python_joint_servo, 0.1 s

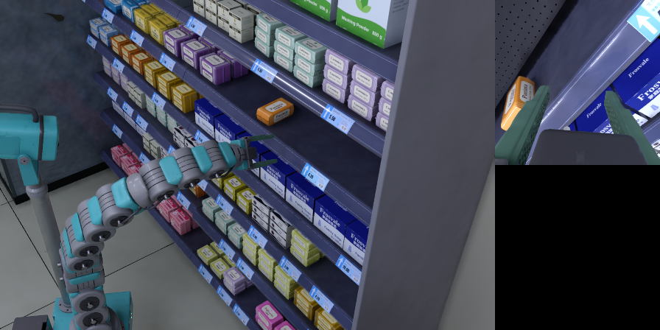R joints -17 1 10 14 14 19 26, 632 131 1090, 77 55 -32, 7 -58 -81, 60. Torso joints 203. Camera 422 -1173 2080, 8 78 -62, 99 -11 -1
arm.servo_j([-0.293, 0.022, 0.167, 0.240, 0.240, 0.328, 0.462])
arm.gripper.move(0.060)
torso.move(0.203)

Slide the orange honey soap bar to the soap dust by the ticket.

arm.servo_j([-0.326, 0.006, 0.165, 0.263, 0.214, 0.297, 0.336])
arm.gripper.move(0.080)
